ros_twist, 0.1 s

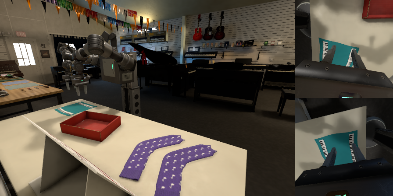R 451 -158 966, 0 0 -100, -98 -19 0, 49. L 461 133 966, 0 0 -100, 98 19 0, 50. Base. Camera 835 1248 1254, -67 -68 -30, -71 71 -2

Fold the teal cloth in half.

right_twist: {linear: {x: -0.040, y: -0.002, z: -0.041}, angular: {x: 0.00, y: 0.00, z: 0.00}}
right_gripper: {position: 0.049}
left_twist: {linear: {x: -0.057, y: -0.041, z: -0.022}, angular: {x: 0.00, y: 0.00, z: 0.00}}
left_gripper: {position: 0.050}
cmd_vel: {linear: {x: 0.000, y: 0.000}, angular: {z: 0.00}}
